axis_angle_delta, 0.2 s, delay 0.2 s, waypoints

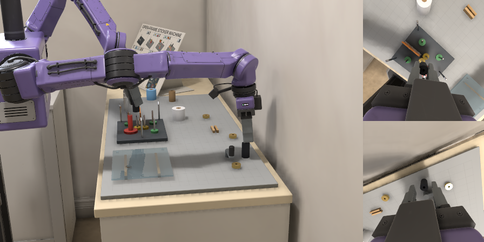R 699 -332 81, 10 -3 -99, -31 -95 0, 43. L 411 -39 126, 28 12 -95, 41 -91 0, 22. Base. Camera 230 -1585 574, 20 93 -32, 98 -22 -2

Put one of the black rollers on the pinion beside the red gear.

right position: 0.2 0.0 -2.6; rotation: -0.10 -0.27 0.96 0.5
left position: 0.0 0.2 -1.4; gripper: 1.3
base: 0.0 0.0 0.0
